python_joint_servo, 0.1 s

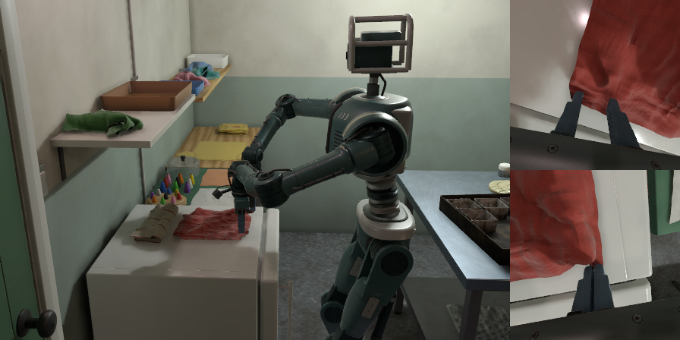R joints 87 41 -116 105 80 -63 65, 420 -180 29, 0 1 -100, 2 -100 -1, 1. L joints 69 16 -89 86 70 -84 81, 446 16 38, 0 0 -100, 16 -99 0, 33. Torso joints 469. Base. Camera 291 1581 773, 6 -95 -32, -100 -7 0
right.servo_j([1.523, 0.716, -2.028, 1.827, 1.401, -1.101, 1.137])
right.gripper.move(0.001)
left.servo_j([1.197, 0.272, -1.551, 1.507, 1.213, -1.464, 1.414])
left.gripper.move(0.033)
torso.move(0.469)
base.move(0.000, 0.000, 0.000)

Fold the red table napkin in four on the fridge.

right.gripper.move(0.000)
left.servo_j([1.199, 0.281, -1.547, 1.505, 1.219, -1.475, 1.421])
